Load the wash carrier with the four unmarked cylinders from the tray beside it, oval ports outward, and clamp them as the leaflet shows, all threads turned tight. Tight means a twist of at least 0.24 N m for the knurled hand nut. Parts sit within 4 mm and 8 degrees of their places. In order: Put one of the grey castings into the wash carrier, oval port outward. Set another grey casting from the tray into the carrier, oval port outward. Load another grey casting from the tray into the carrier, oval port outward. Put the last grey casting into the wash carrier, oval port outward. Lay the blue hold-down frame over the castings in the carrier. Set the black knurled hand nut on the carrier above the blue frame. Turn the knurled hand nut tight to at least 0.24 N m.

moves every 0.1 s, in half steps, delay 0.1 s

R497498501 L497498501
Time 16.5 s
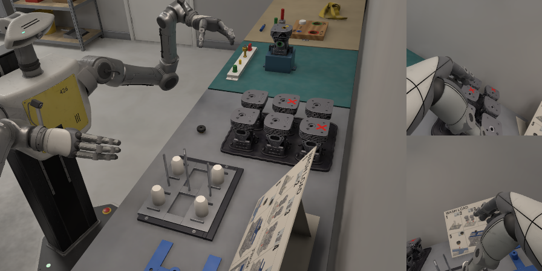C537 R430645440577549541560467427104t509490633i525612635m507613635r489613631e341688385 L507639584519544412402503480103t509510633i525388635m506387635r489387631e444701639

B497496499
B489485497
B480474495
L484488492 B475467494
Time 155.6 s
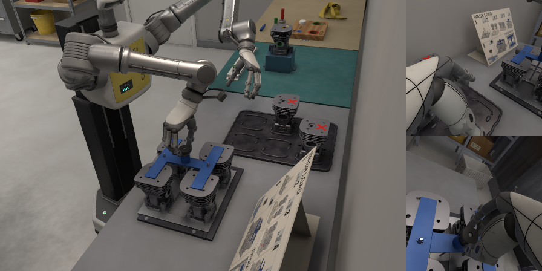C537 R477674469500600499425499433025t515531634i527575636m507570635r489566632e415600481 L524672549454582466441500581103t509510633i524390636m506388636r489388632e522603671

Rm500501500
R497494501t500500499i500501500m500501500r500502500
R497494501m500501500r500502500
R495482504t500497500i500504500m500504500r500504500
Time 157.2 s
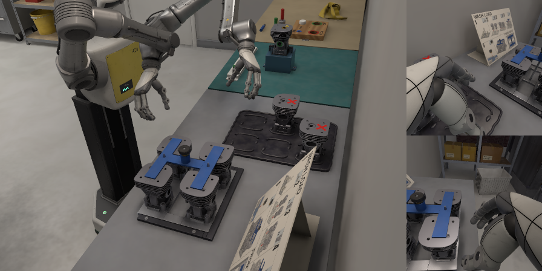C537 R453670517538587469435501424060t512513634i525589635m507589635r489589632e410580496 L524672549454582466441500581103t509510633i524390636m506388636r489388632e522603671

R465512563490496489500e552482569
R477508538494498494500
R488504516
hold
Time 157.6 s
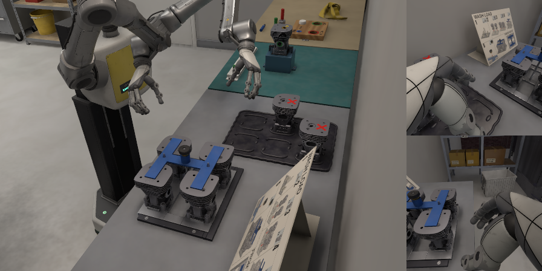C537 R447672528545581463437500422060t512513634i525589635m507589635r489589632e422575511 L525672549454582466441500581103t509510633i524390636m506388636r489388632e522603671

hold
hold
hold
hold
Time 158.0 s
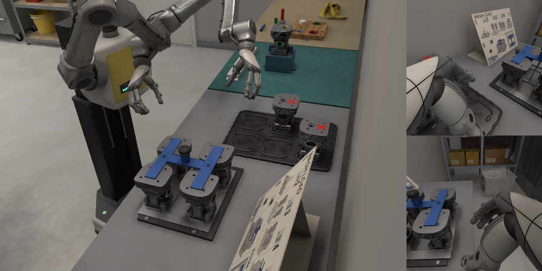C537 R447672528545582464437500422060t512513634i525589635m507589635r489589632e422575512 L524672549454582466441500581103t509510633i524390636m506388636r489388632e522603671

hold
hold
hold
hold
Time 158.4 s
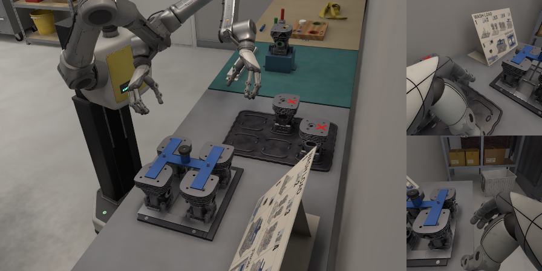C537 R447672528545582464437500422060t512513634i525589635m507589635r489589632e422575512 L525672549454582466441500581103t509510633i524390636m506388636r489388632e522603671

hold
hold
hold
hold
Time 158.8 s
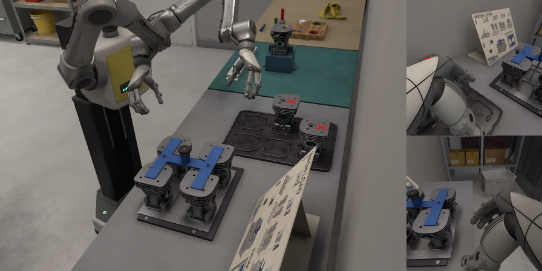C537 R447672528545582464437500422060t512513634i525589635m507589635r489589632e422575512 L525672549454582466441500581103t509510633i524390636m506388636r489388632e522603671

done
